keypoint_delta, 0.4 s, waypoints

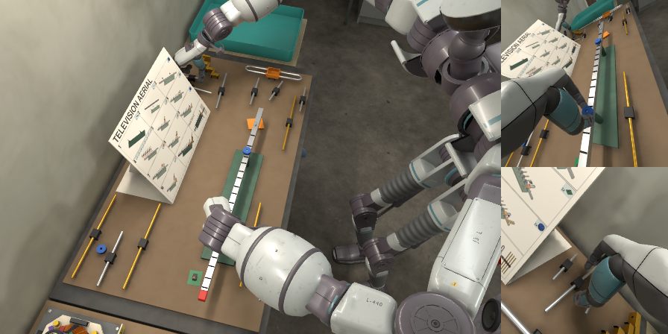R -188 1058 1194, 0 100 0, -99 0 -15, 39, tips 21 17 154, 22 99 155, 9 54 93. L -39 1015 530, -1 100 1, 26 1 -96, 9, tips 27 -37 152, 24 -76 155, 9 -56 79. Base. Camera 1119, 4 80 59, 100 -5 0

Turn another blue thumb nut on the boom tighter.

R499500500505501501497501500i500500500m500500500 L502500501500499507509500491t497464485i509542478m500500500 B500500500
